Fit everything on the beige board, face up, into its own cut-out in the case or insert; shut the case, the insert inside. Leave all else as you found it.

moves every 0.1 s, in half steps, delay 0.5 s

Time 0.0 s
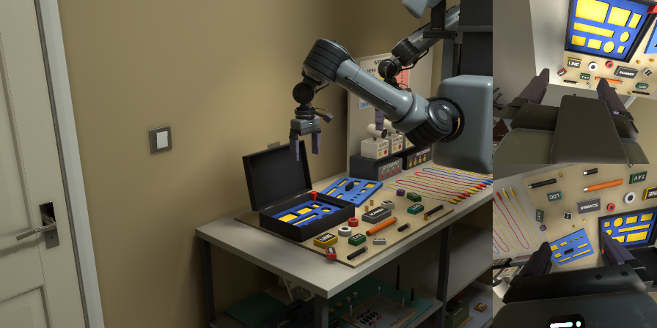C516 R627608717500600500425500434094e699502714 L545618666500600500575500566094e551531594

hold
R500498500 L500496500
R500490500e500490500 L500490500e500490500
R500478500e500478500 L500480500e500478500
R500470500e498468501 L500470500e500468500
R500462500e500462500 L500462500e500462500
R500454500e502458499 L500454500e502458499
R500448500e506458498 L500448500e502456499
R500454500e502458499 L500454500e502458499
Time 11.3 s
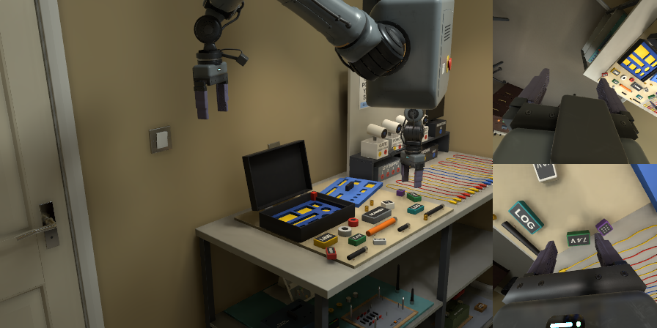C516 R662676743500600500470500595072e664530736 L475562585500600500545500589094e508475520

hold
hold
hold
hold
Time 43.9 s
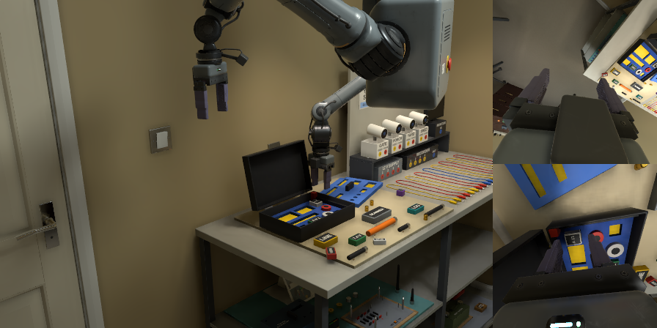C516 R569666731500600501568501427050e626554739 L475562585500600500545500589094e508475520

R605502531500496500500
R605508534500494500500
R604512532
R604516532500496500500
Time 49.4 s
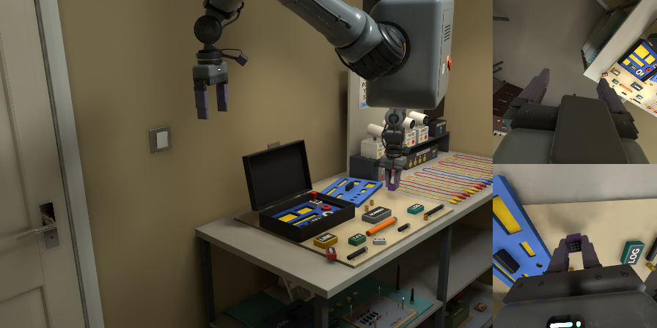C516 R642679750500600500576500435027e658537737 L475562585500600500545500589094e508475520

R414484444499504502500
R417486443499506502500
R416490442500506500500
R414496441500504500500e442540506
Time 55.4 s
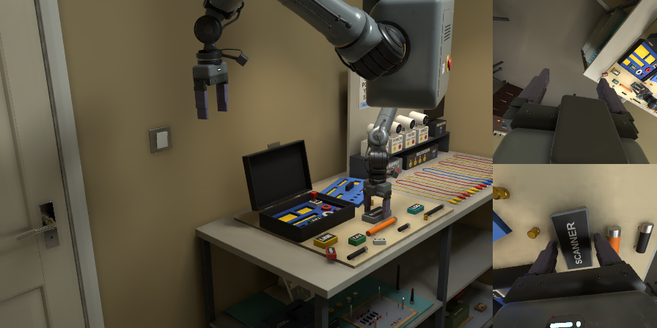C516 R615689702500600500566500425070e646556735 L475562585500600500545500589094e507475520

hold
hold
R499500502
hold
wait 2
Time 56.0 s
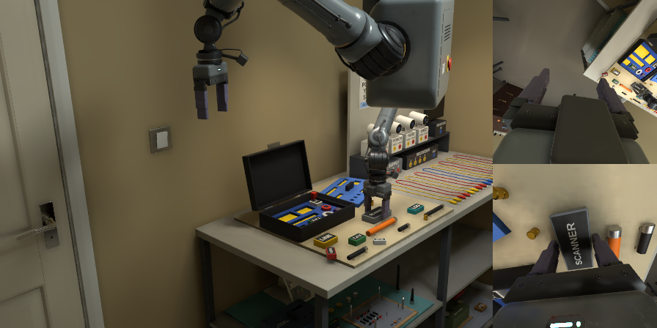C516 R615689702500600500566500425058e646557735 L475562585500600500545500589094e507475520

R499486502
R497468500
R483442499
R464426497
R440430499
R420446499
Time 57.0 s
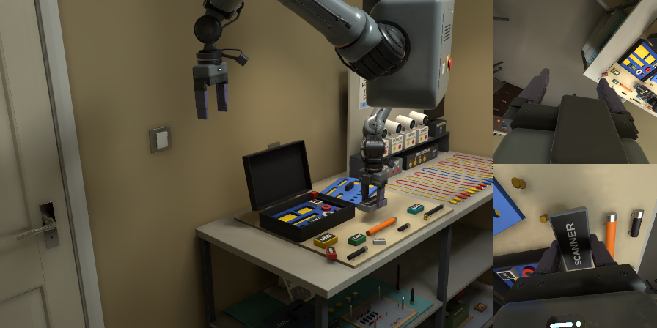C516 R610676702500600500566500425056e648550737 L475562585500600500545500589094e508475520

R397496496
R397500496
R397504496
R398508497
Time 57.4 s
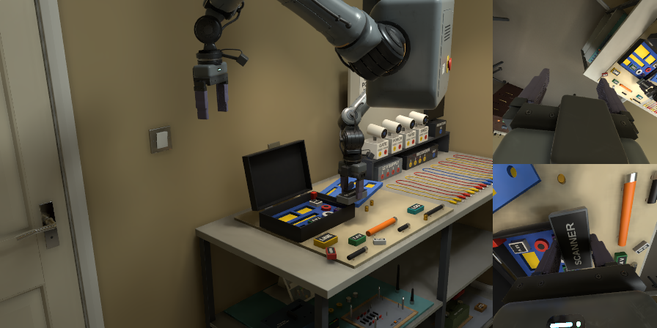C516 R589668701500600500566500425056e639552739 L475562585500600500545500589094e507475520

R398512497e417520473
R398514497e416518468
R400520498e417518461
R408528497
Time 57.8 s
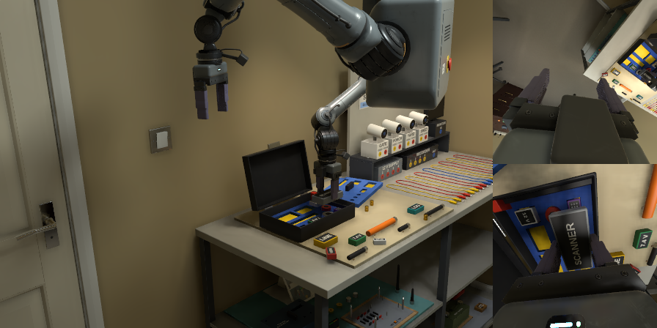C516 R566668700500600500566500425056e622560736 L475562585500600500545500589094e508475520

R426534498
R447538500
R474532500
R494524501502500501500
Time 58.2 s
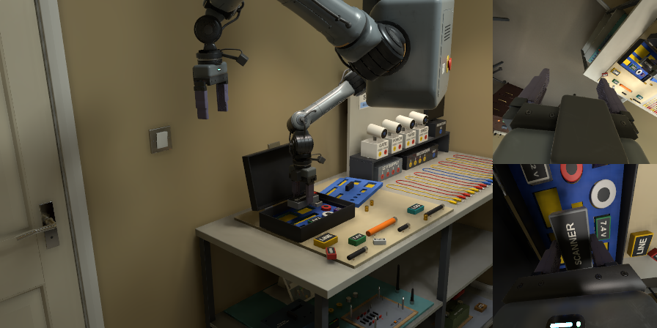C516 R543671699500600499566499425056e603565730 L475562585500600500545500589094e508475520

R502514501
R500506500
R497502500
R500502500
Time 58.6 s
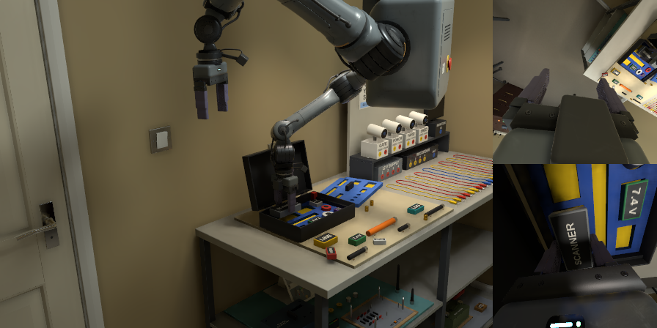C516 R528679698500600500566499425056e588569720 L475562585500600500545500589094e507475520

hold
hold
hold
R499500502
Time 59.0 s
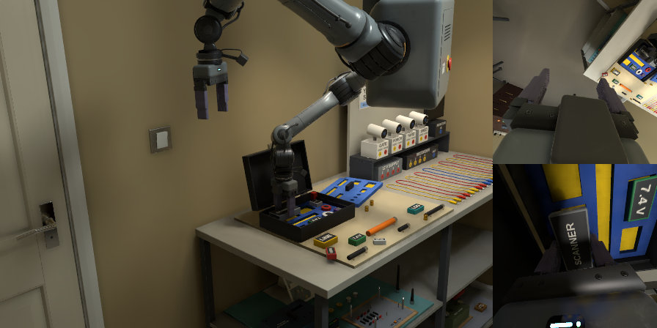C516 R528682698500600500566500425056e587571717 L475562585500600500545500589094e507475520

R500502500
R501506498
R500508500
R500510500
R500510500
R502512501500500500510
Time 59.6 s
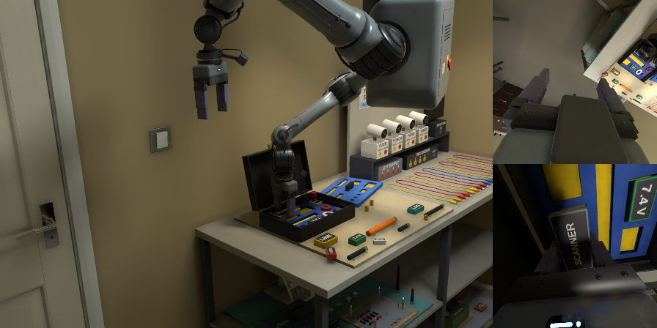C516 R528682699500600500566500425056e587571717 L475562585500600500545500589094e507475520

R502508501500500500506
hold
hold
hold
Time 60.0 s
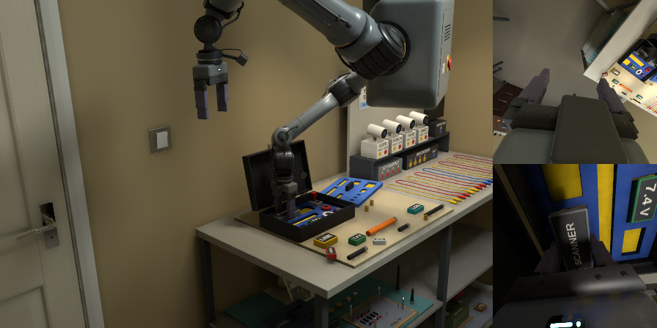C516 R528684698500600500566500425056e587572716 L475562585500600500545500589094e507475520

hold
hold
hold
R498486499
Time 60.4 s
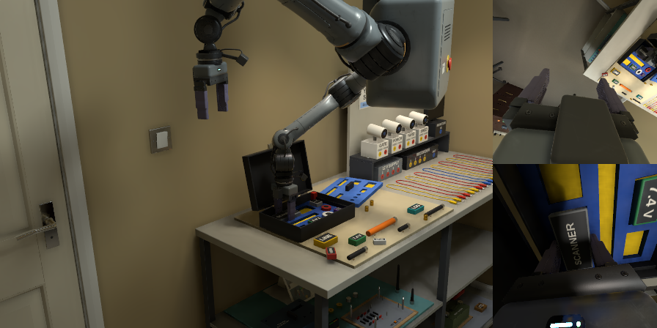C516 R529686698500600500566500425056e587573715 L475562585500600500545500589094e507475520

R503468500
R524452496
R549446490
R573458484
R592474480498500499475e567482541
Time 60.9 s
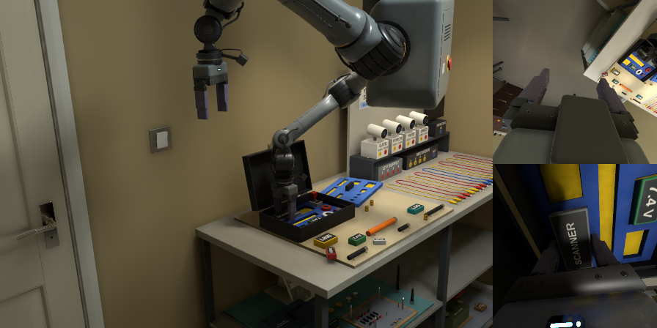C516 R528686698500600500566500425062e587573715 L475562585500600500545500589094e507475520

R600484476
R598490478500500500500
R600496476
R600498476
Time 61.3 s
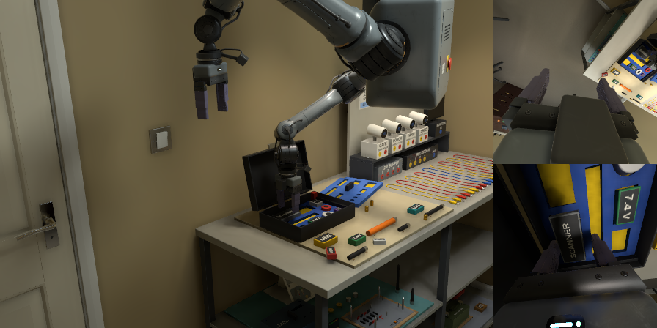C516 R534676697500600500566500425062e593569722 L475562585500600500545500589094e507475520

R598500478
R598504478
R598506478e560484511
R598506478e558482510
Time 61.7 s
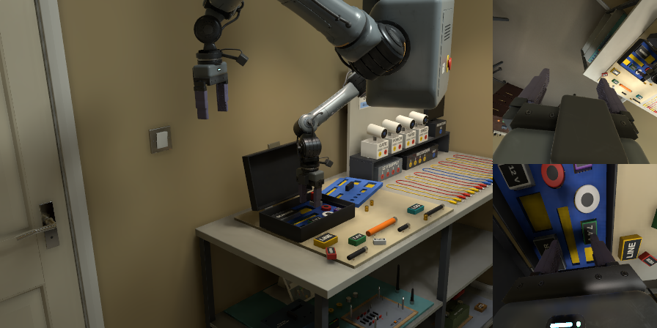C516 R555672693500600500566500425051e608566730 L475562585500600500545500589094e507475520

R597508479e561482507
R598510478
R596512478
R592516480
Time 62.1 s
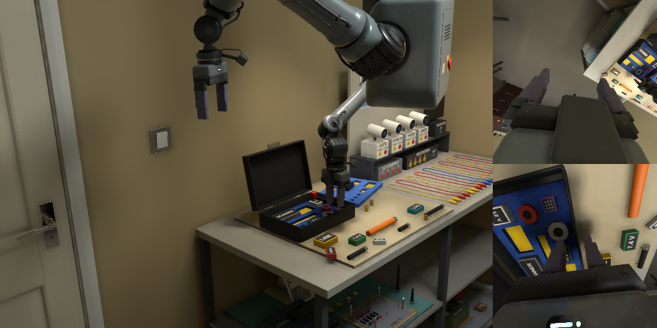C516 R577672688500600500566500425037e624564734 L475562585500600500545500589094e507475520

R578520482500502500500
R558524487
R531524493
R510522497
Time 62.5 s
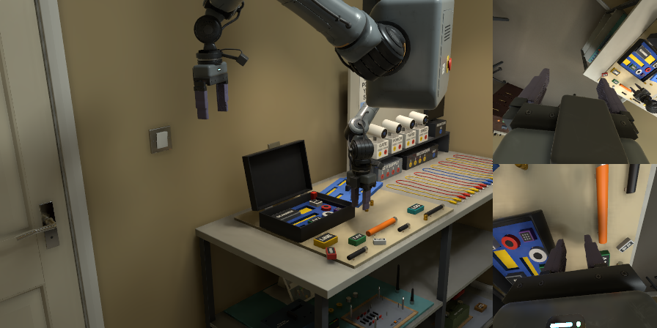C516 R599673683500600500566500425037e637560736 L475562585500600500545500589094e508475520

R500514500
R500504500
hold
hold
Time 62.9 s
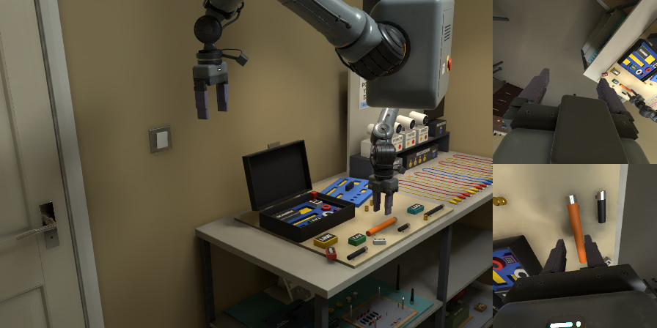C516 R616678680500600500566500425037e646559734 L475562585500600500545500589094e508475520

R499522502
R500542503500498500500
R500544500
R500534500e483520492
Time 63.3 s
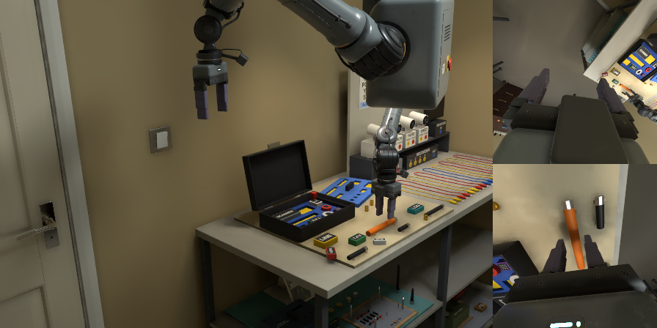C516 R617681679500600500566500425037e646560734 L475562585500600500545500589094e508475520

R499518502
hold
hold
R501500498500500500474
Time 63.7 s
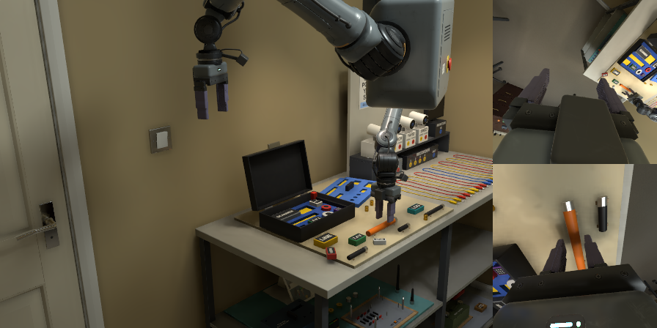C516 R617686680500600500566500425037e645563733 L475562585500600500545500589094e508475520

hold
R500500500
hold
hold
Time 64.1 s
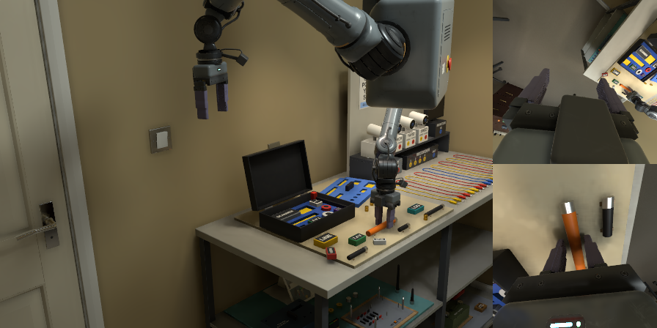C516 R617690680500600500566500425037e642566731 L475562585500600500545500589094e508475520

hold
hold
hold
R499484502
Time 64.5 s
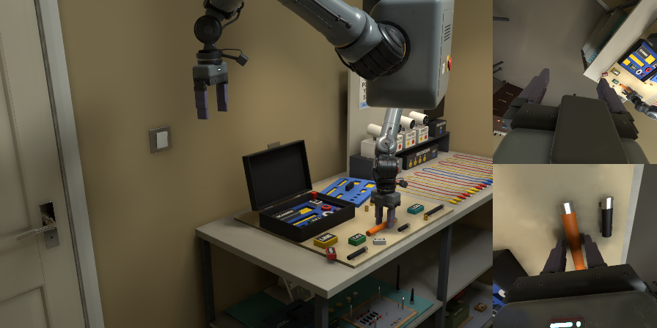C516 R617690680500600500566500425037e642566731 L475562585500600500545500589094e507475520

R493468502
R471452508
R443442511
R418450518
R406464521
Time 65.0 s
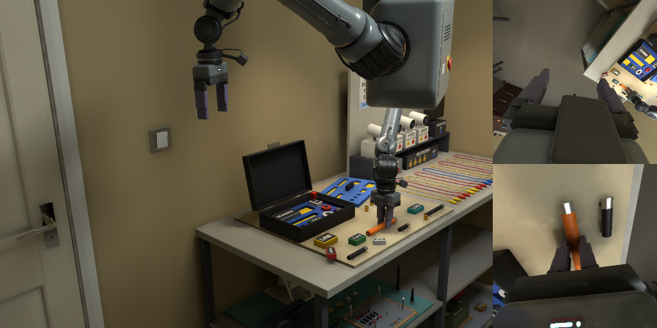C516 R617690680500600500567500425021e642566731 L475562585500600500545500589094e508475520

R397476522e441510505
R396482523e433512501
R396488523e432516496
R396492523e432516493
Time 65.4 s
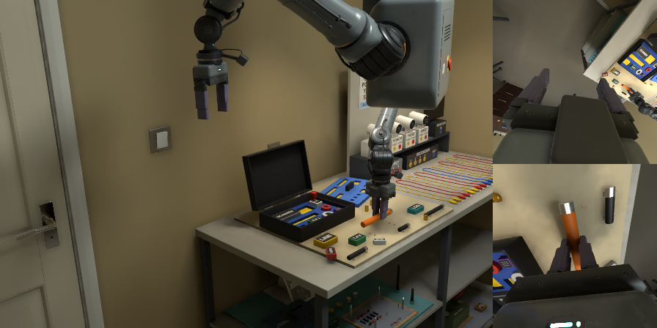C516 R611680681500600500566500425021e643561734 L475562585500600500545500589094e508475520

R396496523e430516489
R396502523e431514485
R397508522e429514480
R400514521
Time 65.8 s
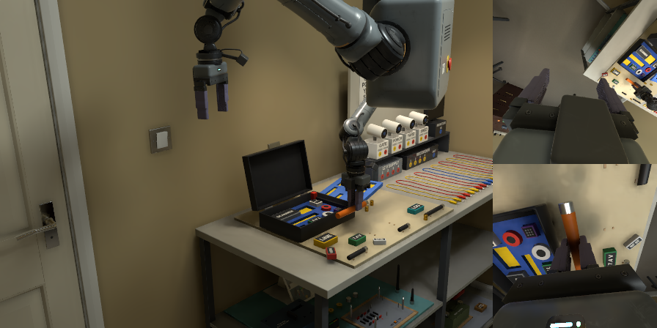C516 R588674686500600500566500425021e631562735 L475562585500600500545500589094e507475520

R420526519
R445534513
R472532506
R492524501
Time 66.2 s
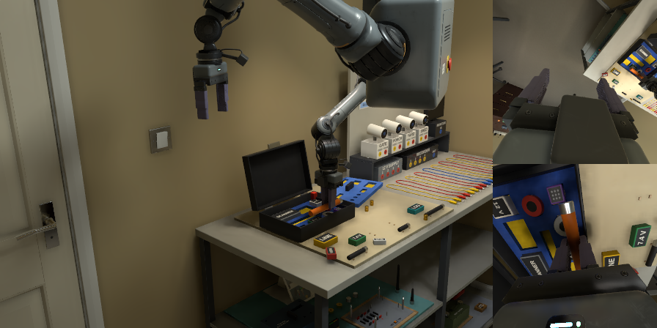C516 R565673691500600500566500425021e615566732 L475562585500600500545500589094e508475520

R502516501
R503508500
R500502500
R500502500
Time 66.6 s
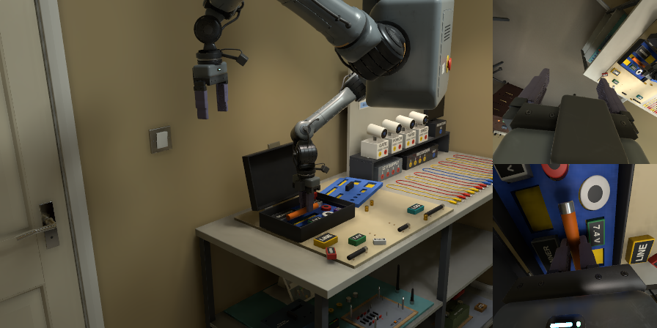C516 R547679694500600500566500425021e602570726 L475562585500600500545500589094e507475520

hold
hold
hold
R500500500
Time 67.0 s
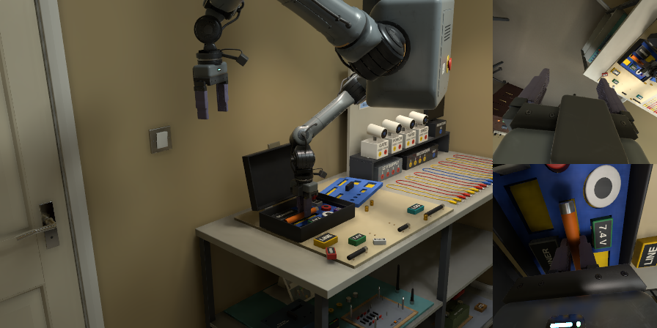C516 R546683694500600500566500425021e601572724 L475562585500600500545500589094e508475520

R499504502
R500508500
R500508500
R500510500
R500510500500502500510
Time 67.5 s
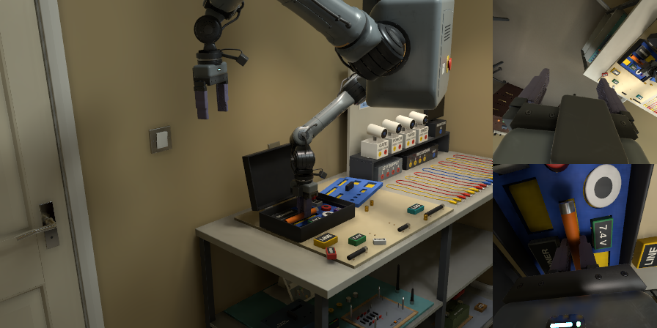C516 R546683694500600500566500425021e601572724 L475562585500600500545500589094e508475520

R500508500500502500509
hold
hold
hold
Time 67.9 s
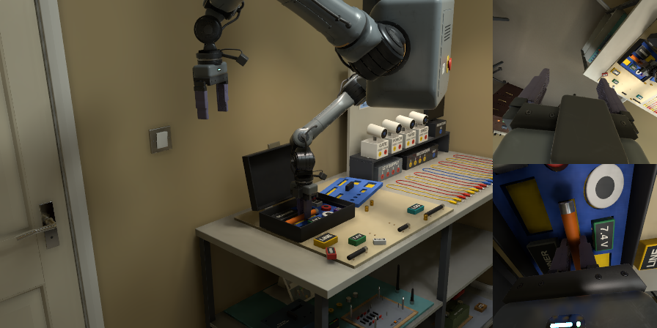C516 R546685695500600500566500425021e601573724 L475562585500600500545500589094e508475520

hold
hold
hold
R500484500
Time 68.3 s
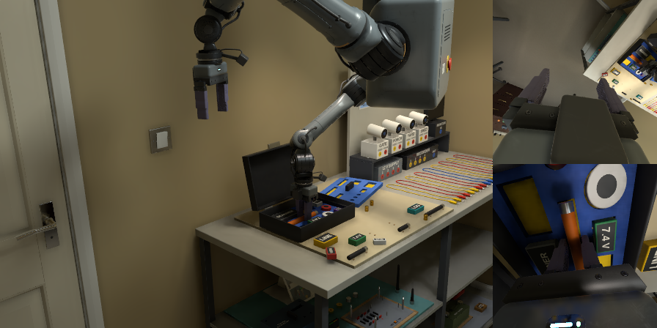C516 R546686695500600500566500425031e600573723 L475562585500600500545500589094e508475520

R504468495
R519458479
R537454458
R555464442e526492515
R564478431500500500518e524500506
R568490426e522510497
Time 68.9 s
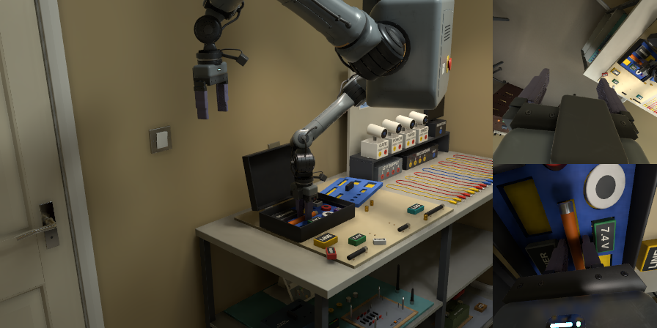C516 R546685694500600500566500425030e601573723 L475562585500600500545500589094e508475520

R569496424
R569498424
R569500424
R568506426
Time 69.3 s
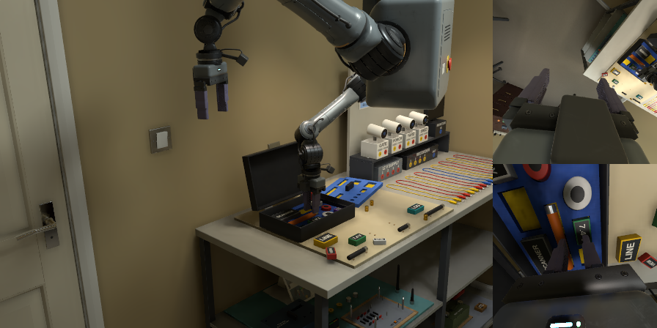C516 R554676686500600500566500425030e606570727 L475562585500600500545500589094e508475520

R564510428
R554518440e506526479
R540524455
R522524479
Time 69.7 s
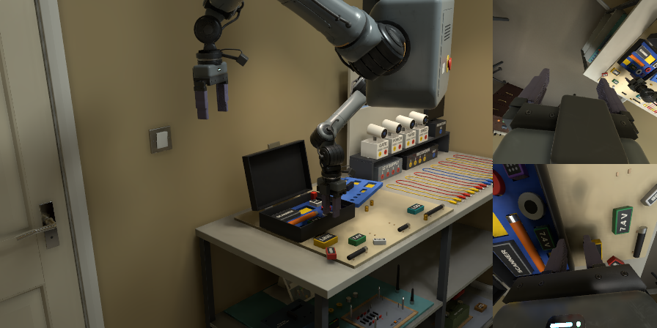C516 R570674670500600500566501425041e611574726 L475562585500600500545500589094e507475520

R508522493
R499512502
R500504500
hold
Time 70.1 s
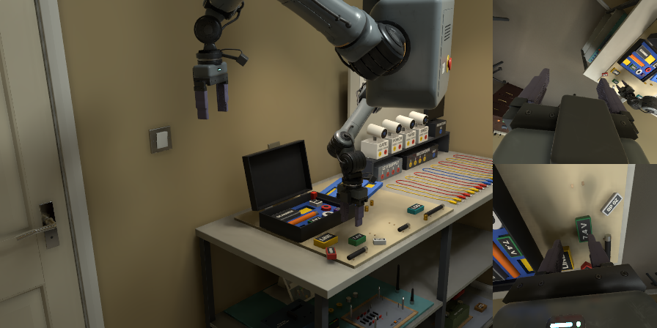C516 R584676655500600500566500425048e614580721 L475562585500600500545500589094e507475520

hold
R500520500500498500500
R500538500
R500538500
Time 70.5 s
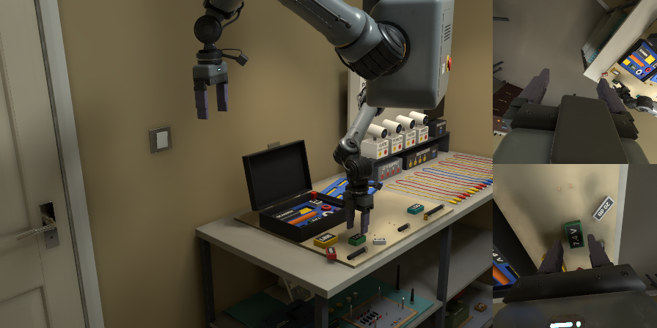C516 R586681652500600500566500425048e614582719 L475562585500600500545500589094e507475520

R500530500
R500516500
R500504500
hold
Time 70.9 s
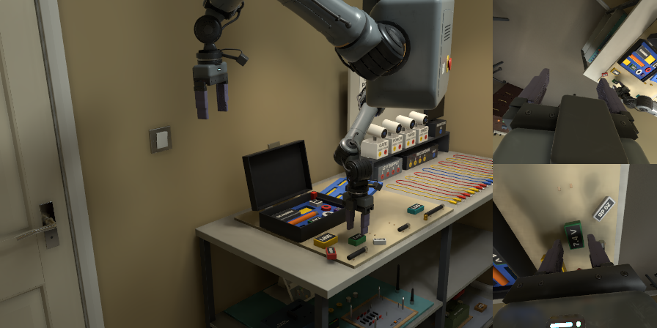C516 R586683652500600500566500425048e614583719 L475562585500600500545500589094e507475520

R500500500500500500474
hold
hold
hold
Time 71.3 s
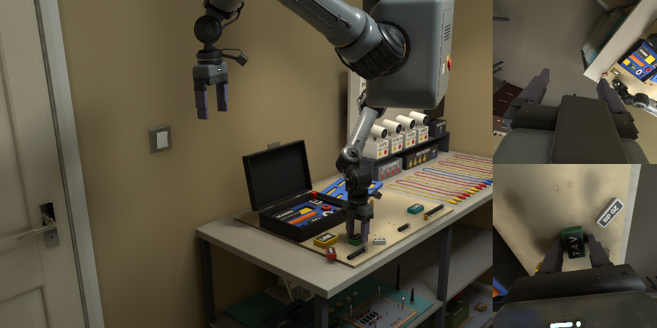C516 R587689652500600500566500425048e614584717 L475562585500600500545500589094e507475520

hold
hold
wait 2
R499486502
R495470504
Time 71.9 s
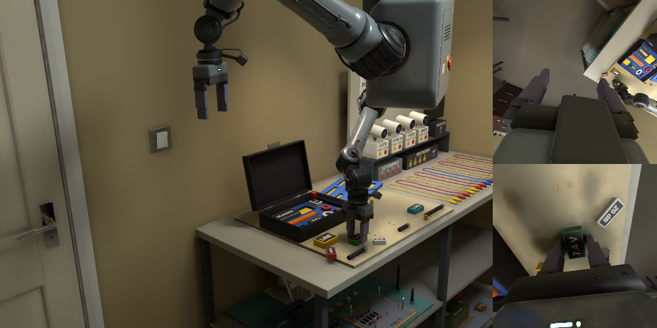C516 R587689652500600500566500425035e614584717 L475562585500600500545500589094e507475520

R472458514
R448450525e475482513
R430450535e463478515
R423454537e461478511
R423462537e459480507
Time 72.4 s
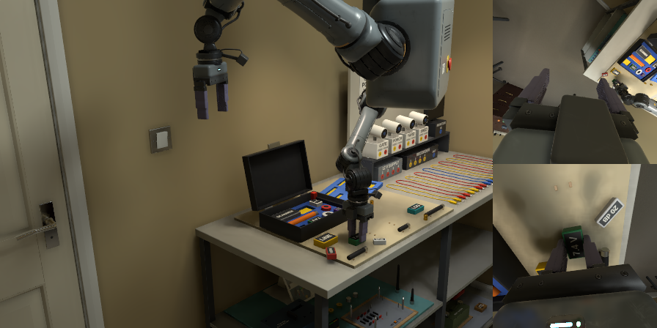C516 R587688652500600500567500425033e614584717 L475562585500600500545500589094e507475520

R419466539
R417472539
R415482541
R417502539
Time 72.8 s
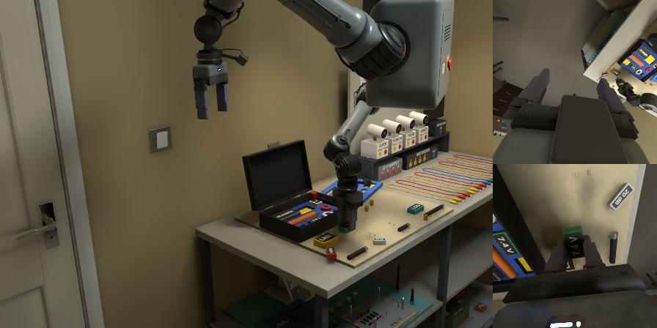C516 R576678657499600500567500425033e610580720 L475562585500600500545500589094e508475520

R425522535
R450540525
R475550513
R492544504
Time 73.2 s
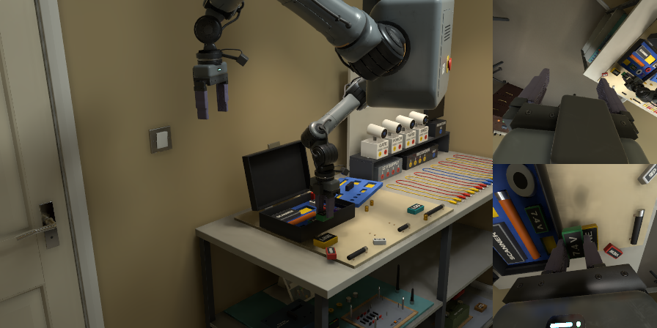C516 R558670665500600500566500425033e601576721 L475562585500600500545500589094e508475520

R497528500
R502514501
R502506501
R500504500
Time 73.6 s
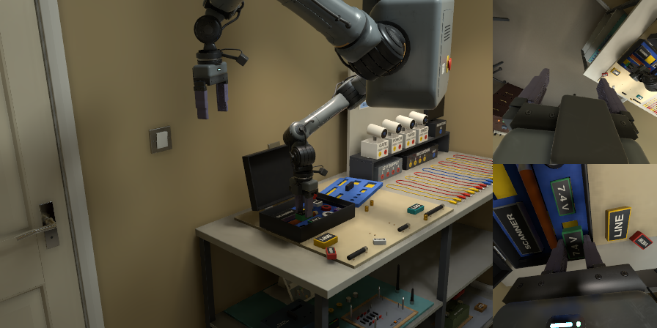C516 R543674672500600500566500425033e594575718 L475562585500600500545500589094e508475520

hold
hold
hold
hold
